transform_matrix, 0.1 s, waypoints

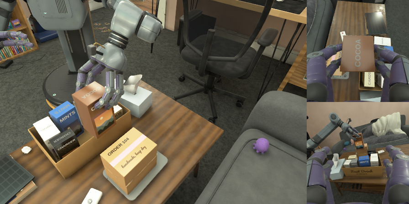R 544 -73 343, 58 81 -7, 78 -58 -22, 151, tips 22 -87 176, 22 87 176, -22 87 176, -22 -87 176. L 789 278 319, 46 -45 -76, -70 -72 1, 75, tips 22 47 176, 22 -47 176, -22 -47 176, -22 47 176. Camera 1269 421 755, -72 7 -70, 8 100 2
right matrix: 0.220 0.785 0.580 0.544 -0.073 -0.579 0.812 -0.073 0.973 -0.221 -0.071 0.343; gripper: 0.151; thumb: 0.022 -0.087 0.176; index: 0.022 0.087 0.176; middle: -0.022 0.087 0.176; ring: -0.022 -0.087 0.176
left matrix: 0.549 -0.699 0.459 0.789 -0.531 -0.715 -0.454 0.278 0.645 0.005 -0.764 0.319; gripper: 0.075; thumb: 0.022 0.047 0.176; index: 0.022 -0.047 0.176; middle: -0.022 -0.047 0.176; ring: -0.022 0.047 0.176

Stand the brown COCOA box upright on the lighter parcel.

right matrix: 0.220 0.785 0.579 0.544 -0.073 -0.579 0.812 -0.074 0.973 -0.221 -0.070 0.343
left matrix: 0.555 -0.685 0.472 0.839 -0.522 -0.729 -0.443 0.335 0.648 -0.001 -0.762 0.328; gripper: 0.060; thumb: 0.022 0.043 0.175; index: 0.022 -0.039 0.175; middle: -0.022 -0.039 0.176; ring: -0.022 0.038 0.175
